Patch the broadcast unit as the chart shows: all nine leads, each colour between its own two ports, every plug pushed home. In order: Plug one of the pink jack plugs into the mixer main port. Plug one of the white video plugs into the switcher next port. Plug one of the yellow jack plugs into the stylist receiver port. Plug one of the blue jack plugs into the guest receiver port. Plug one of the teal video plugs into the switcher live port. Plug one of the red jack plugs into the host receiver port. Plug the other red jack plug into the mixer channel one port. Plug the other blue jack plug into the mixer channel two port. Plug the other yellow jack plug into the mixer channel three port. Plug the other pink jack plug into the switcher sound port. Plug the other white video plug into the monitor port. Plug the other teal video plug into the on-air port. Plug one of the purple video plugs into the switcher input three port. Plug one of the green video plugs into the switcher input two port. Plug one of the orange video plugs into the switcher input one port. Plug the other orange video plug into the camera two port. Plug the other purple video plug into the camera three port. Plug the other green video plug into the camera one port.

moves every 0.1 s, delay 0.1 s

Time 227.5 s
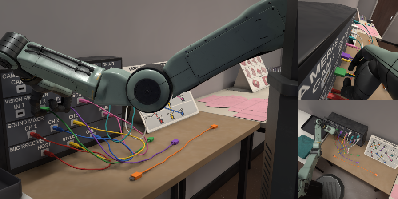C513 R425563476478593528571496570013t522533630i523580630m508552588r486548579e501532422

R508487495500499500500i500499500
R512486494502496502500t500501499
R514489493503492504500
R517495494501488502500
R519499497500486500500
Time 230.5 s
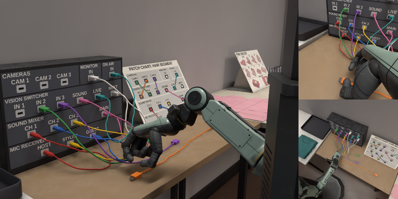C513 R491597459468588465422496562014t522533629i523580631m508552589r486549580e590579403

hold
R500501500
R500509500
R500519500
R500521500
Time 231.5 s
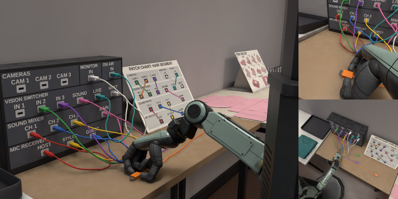C513 R491606459468588465422496562009t523536628i524576631m508552589r486549580e592579401

Ri500495500
Rt499501499i500496498m500500499
Rt500508497i502491495m500500497r500500497
R500501500t500514495i503486493m500500496r500500496
Ri503486493m500500496
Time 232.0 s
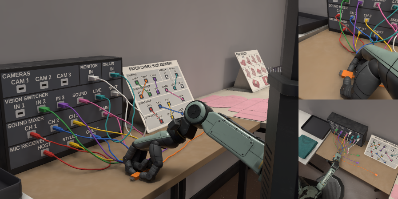C513 R491606459468588465422496562006t523537627i524572630m508552587r486549578e592579401

Rt500514495m500500496r500500497
Ri502486492m500500496r500500497
Rm500500496r500500497
R500500500t501516494i502484492m500500496r500501497
R499491500500501500500t501519491i503481489m500500496r500501497
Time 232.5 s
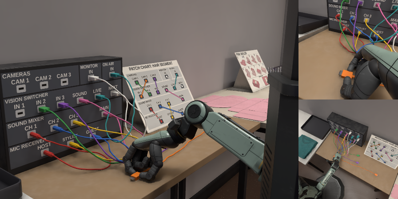C513 R491606459468588465422496562006t523537628i524572631m508553581r487549573e592579401

R498479500m500500497r500501497
R488470499499506500500t501515493i502484491m500501497r500501497
R477465498498512500500t501510496i499489494m500501497r500501497
R469466497498516500500t501511496i500488494m500501498
R466469497498517500500t502514494i503486492m500501499r500502498
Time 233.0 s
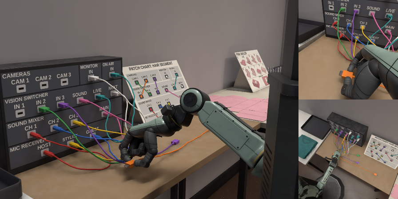C513 R483592458463587468431497572006t522537628i524572631m508554576r486551568e587579407

R466472497498518500500t502516493i503484491r500501499
R466474497498518501500t502518492i503482490
R466476496499518501500t502520490i504481488
R467478496499518501500i505480488
R468479496500518501500t503520490
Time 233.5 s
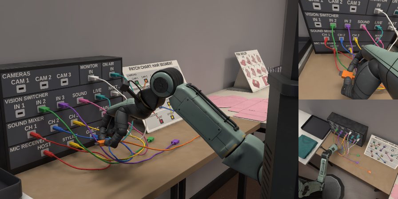C513 R466579457455587479457500590006t522538628i524572632m508554575r486552567e574578413

R468480497500519500500m500500501
R469482497500519500500
R470484497500518501500
R471485497500518501500
R472486497500518500500
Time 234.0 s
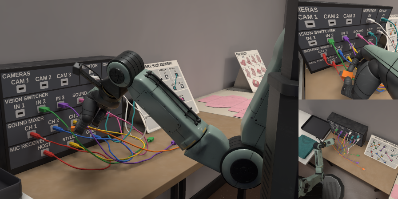C513 R446567456448586498496500600006t521538628i524572632m508554576r486552567e547571414

R472487498500518499500
R473489499500518499500
R474490499500518500500
R475492500501519499500
R476494501500519499500
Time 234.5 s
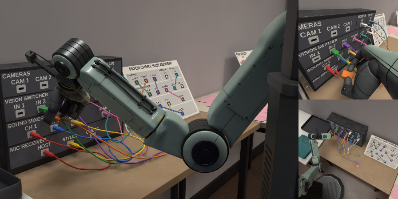C513 R431561456451586516532500595006t521538628i524572632m508554576r486552567e524558411

R477496502500518499500
R479498505500516498500
R480500506500514498500
R481502507499513499500
R481504510499510499500
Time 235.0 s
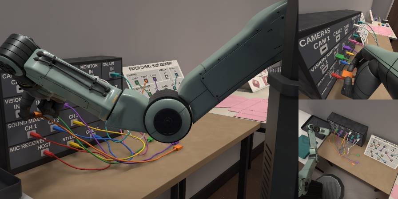C513 R419560459462587531560498580006t521538628i524572632m508554576r486552567e505539411

R483505512499507499500
R491503507
hold
Rt503518492i504481489
Rt502514494i503485492m500500499r500501500
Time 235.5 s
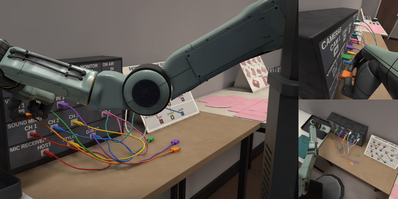C513 R414562463466588533567498574006t521538628i524572632m508554576r486552567e500531413

R500501500500500500500t501510496i502489494m500500498r500501499
R499501501t501509496m500500499
R496499503500502500500r500499500
R493498505500503500500m500500501
R494498505t502511496
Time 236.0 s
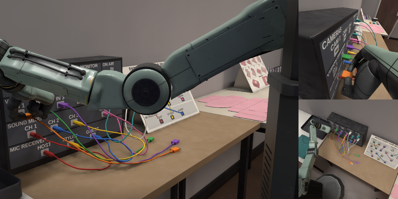C513 R412562464466588534569498573006t521537628i524572631m508554575r486552566e497527413

R496500503t502510496r500500501
R497500502
R498499502500501500500
R498499502
R497500503500501500500
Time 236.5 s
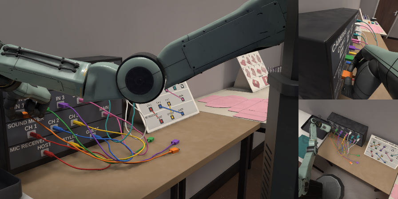C513 R411562465467588535570498571006t522537628i524572631m508554575r486552567e496524414

R497500503500501500500t502513495i503487493
R496500503500501500500t502515494i503485491
R496500503500502500500t503516493i504483490
R495500503t503518492i503481489
R495500503499501500500t504519491i502479487
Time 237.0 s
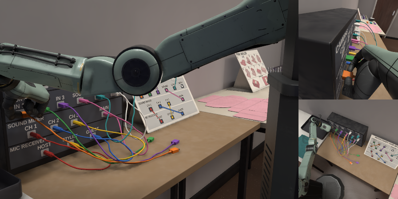C513 R410562466468588536572498569005t520539628i530572631m508554575r486552567e494519414

R494500504499501501500i496480488
R494501504500501500500
R495502503t508519491
R495501503500501500500
R494501504
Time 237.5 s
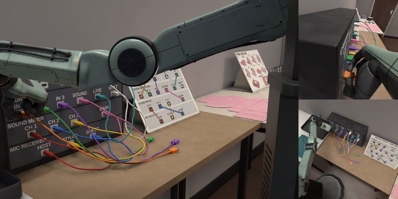C513 R409561466468588536574498568005t518539628i525572632m508554575r486552567e492515415

hold
hold
hold
hold
Rt508519492i503480488
R499501501t504509497i501490495
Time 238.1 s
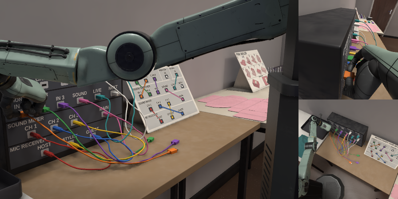C513 R408561467468588536574499567005t519539628i525572632m508554575r486552567e491513415

R500500499500500500500t501500500i501500500
Rt500499500i501500500
R500500499i501501500
Rt500499500
R501499499t500498500i500501500
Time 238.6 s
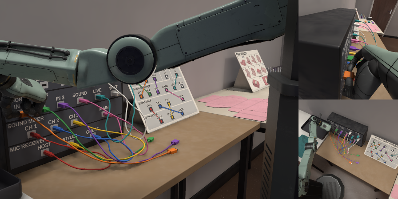C513 R408561467468588537574499567008t519537628i525574632m508554575r486552567e492515415

R504493497t500494500i499505499m500500501r500499501
R508487495t502494500i499507498m500499506r500498506
R511486495500497500500t503497501i498505499m500498509
R514490498501495499500t503501501i499501500m500498509r500499506
R517494502501492498500i499499500m500500507r500499506
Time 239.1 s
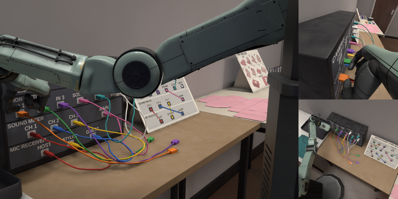C513 R413556465467588535571498571016t521532629i524581631m508552584r486550573e496525414

R519498505500488497500m500500505r500499506
R522501507500487496500
R525503509500485495500
R528504510499484493500
R529505510499484492500m500500501
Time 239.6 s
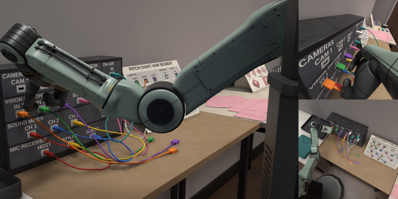C513 R424556467466590526552495586014t522533629i523580631m508552589r487549579e507541415

R530505511499484492500
R531506510499485491500
R532507510499486490500
R532508509499486489500
R532508510500486489500
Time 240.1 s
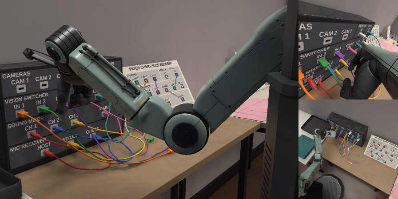C513 R443560473478596514519490598014t522533629i523580631m508552590r487549579e524557420

R532508510500486489500
R532509510500486488500
R533510510501487487500
R533510509501488487500
R532510509501488487500
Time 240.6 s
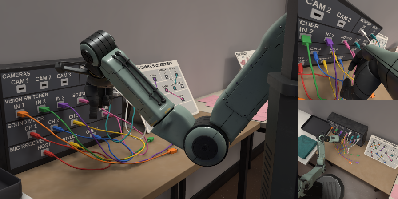C513 R461565478495599512493488599014t522533629i523580631m508552590r487549579e534563422

R532511510502488487500
R532512510503489486500
R532513510503489486500
R532513510504489486500
R532514510505490486500
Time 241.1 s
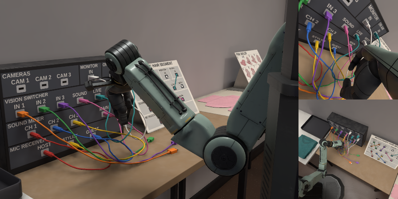C513 R482572485520596519465489593014t522533629i523580631m508552590r487549579e549571422

R531514510505490486500
R530515511505490486500
R529517512506491485500
R529518512507491485500
R529519512508491486500
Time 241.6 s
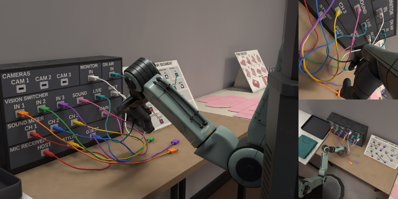C513 R499580492540585535445492583014t522533629i523580631m508552590r487549579e563576418

R528521512508492487500
R526523513508493486500
R523525513508493487500
R518526510507495490500
R512523507505496493500
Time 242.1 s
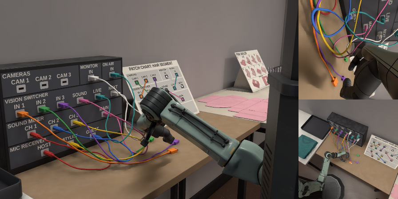C513 R513593499553567552433495574014t522533629i523580631m508552590r487549579e578579412

R506513504
hold
hold
R501500501
R507504507
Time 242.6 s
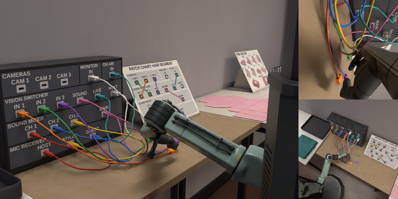C513 R515596501554564554432496573014t522533629i523580631m508552590r487549579e580579410

R513509513
R513513513
R510513510501499500500
R506513506
R503513502t500502500i500498500
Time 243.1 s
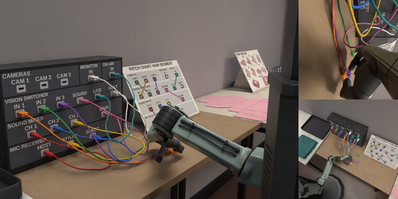C513 R521602507554564555431495572014t522533629i523580631m508552590r487549579e584579409

R501509500t500505500i500495500
R500504500
Ri501495500
Ri501495500
Rt501498500i500499500
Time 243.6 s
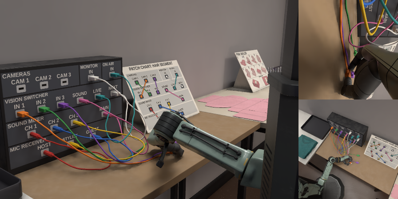C513 R521604507553564555431495572007t521537629i524575631m508552590r487549579e584579409

Rt502503498i501494497m500500498r500500499
Rt502510495i502488494m500499496r500500496
Rt502514493i503485492
Rm500500496r500500496
Rt502514494m500500496r500500497
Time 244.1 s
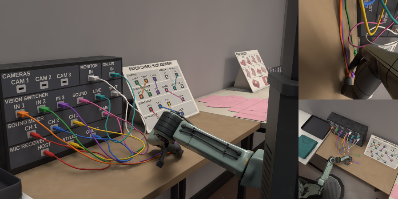C513 R521605507553564555431495572005t522538628i524573630m508551585r487549575e584579409

Rm500500496r500500497
Rm500500496r500501497
R500498500t502516493i503483492m500500496r500501497
R500489499t503519491i504481490m500500496r500501497
R498478497500499500500t503518492i504482491m500501497r500501497
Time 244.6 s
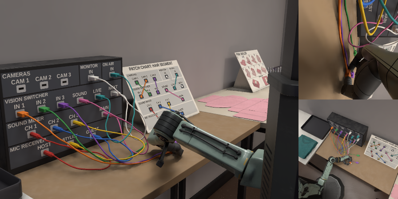C513 R521603507553564555431495572005t522538629i524573631m508552579r487550570e584579409

R490470491499494500500t502514494i503486493m500501497r500501497
R482467483498489500500t502509496i500490495
R476467479498486500500t501510495m500501498r500502498
R472469478499484499500t502512495i500488494m500502499r500501499
R469472479499482499500t502515493i502486492r500501500
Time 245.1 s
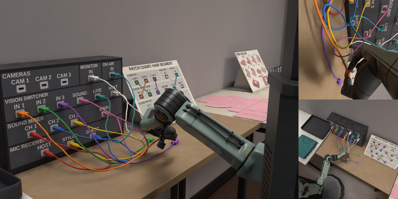C513 R512587499543565563419497559006t522537629i525572631m508553575r486552567e583579409

R468474480499482499500t502517492i502484491
R467475482499482500500t502518491i502483490
R467476483499482500500t502521490i504481489
R466477484499482500500i504481488
R465477486499482500500
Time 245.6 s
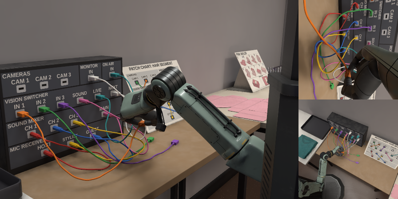C513 R490571488517566574403498524006t520538629i525572631m508555575r486552567e576578412

R465477487500482500500t503520490
R465478487500483501500
R464479488499483501500
R463479490499482501500
R462479491500481501500
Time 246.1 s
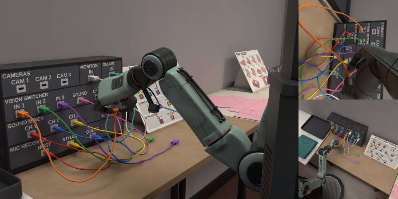C513 R469559481492566575400498491006t521538629i526572631m508555575r486552567e562576418

R462480492500482501500
R462480493499482501500
R461480495499482501500
R459481497500482502500
R457482498500482502500
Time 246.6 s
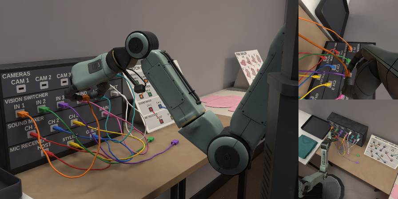C513 R446548477466565568410497457006t521538629i526572631m508555575r486552567e546569427

R456484501499483502500t501519490
R457486504499484502500
R464491507499488501500
R474497509499493501500
R486499507
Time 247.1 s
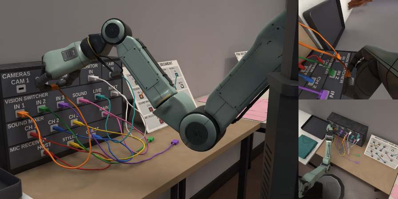C513 R425542478450565557423495437006t519538628i526572631m508555575r486552567e532559437

R496500503500499501500
Rt502517492i502481489
Rt502513494i501485491r500500499
Rt501508496i500489494m500500499
Rt501508497i501490494
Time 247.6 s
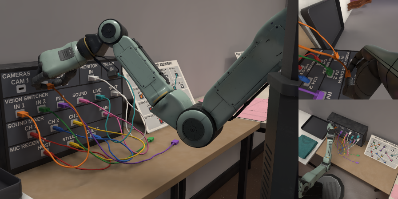C513 R424542479448564557423495436006t518538628i524572631m508555575r486552566e532558437

hold
Rm500500501r500500501
hold
hold
R501500501498497500500
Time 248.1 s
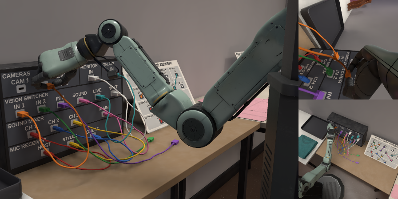C513 R424542479448564557423495436006t518537628i524572631m508555575r486552567e532558437

R501500502495493500500
R501499503494491501500t502510496i502489493
R502500504494491501500
R502500503494492500500t502512495i503487492
R501500502495494500500t502511496i503487493
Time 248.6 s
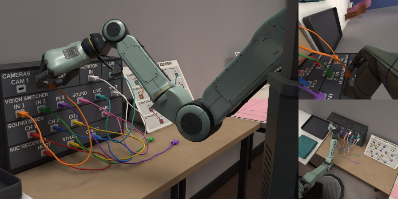C513 R424542480441569541434487426006t518538628i524572631m508555575r486552567e532556444

Rt502508497i502490495
R500500500
hold
hold
hold
R498500502500500501500
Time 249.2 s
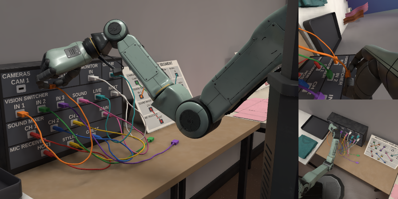C513 R424542480440570539435486425006t518537628i524572631m508555575r486552567e532555445

R497499503501500502500
R496499504
R496500503
R497500503
R498500502
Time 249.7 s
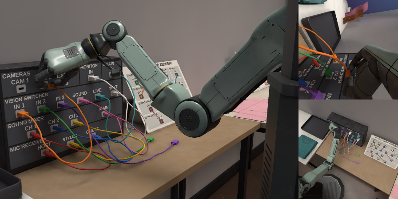C513 R422542482438568539436485425006t518537628i524572631m508555575r486552567e532554445

R498500502t502510496i502489494
R497500503t502512495i503487492
R496501504t502514494i503485491
R496501504t501516493i502484490
R496502503t501518492i501483490
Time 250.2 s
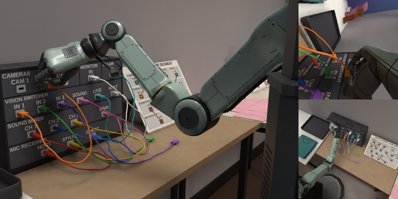C513 R421542482438568539436485425006t519537628i526572630m508555575r486552567e531554446

R495502504t502520491i502481489
R495502505i504480488
R494502505i501481489
R494502505
R495501505
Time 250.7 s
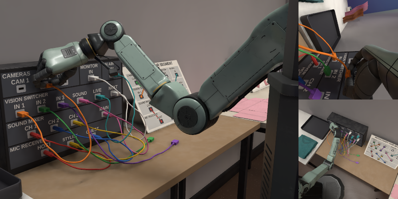C513 R420542483438568539436485425006t519538628i526572630m508555575r486552567e530553446

R495502504
hold
hold
hold
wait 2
R498501502t500510496i500490495
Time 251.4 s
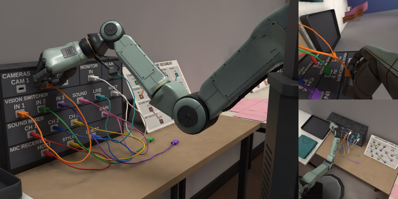C513 R420542483438568539436485425006t519538628i526572630m508555575r486552567e530553446

R500500500t501500500i500499500
R500499500t500499500i500501500
R500499500
Rt499499500i500501500
R501499499t500498500
R504493497t500494500i500505499m500500501r500500501
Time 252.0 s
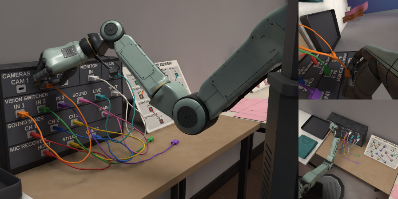C513 R420542483438568539436485425009t519536628i526574631m508555575r486552567e531553446

R508486494t502494500i499507499m500499506r500498505
R516484495500502499500t503498500i498506500m500498509r500499506
R525487497500506499500t502502500i497502500m500498509r500499506
R535493503501511499500t501503500m500500507r500499506
R543499510502515499500m500500505r500498505
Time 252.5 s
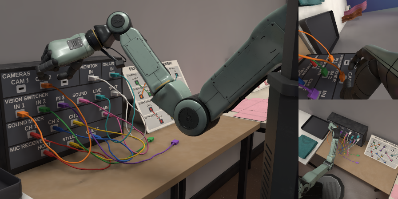C513 R428536481440569542432486428015t521532628i524580630m508552584r486551573e532555445

R547506515502517498500t501500500r500498505
R546511517502518498500
R545515518502518498500
R544518518501518498500
R542520518501518498500
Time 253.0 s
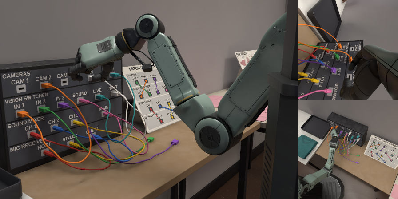C513 R453539490458568560413489452014t522533628i523580630m508552589r487548580e546565439

R541522518502518497500
R541524518502518497500
R540526518501518498500
R539527518501518499500
R539528518502518498500
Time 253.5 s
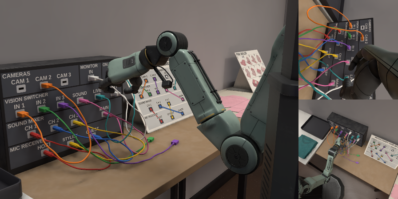C513 R479553501485568572401493487014t522533628i523580630m508552589r487548580e564575427

R538529518502517498500
R537531518502517498500
R536533518501517498500
R535534517501516499500
R534535517502516499500
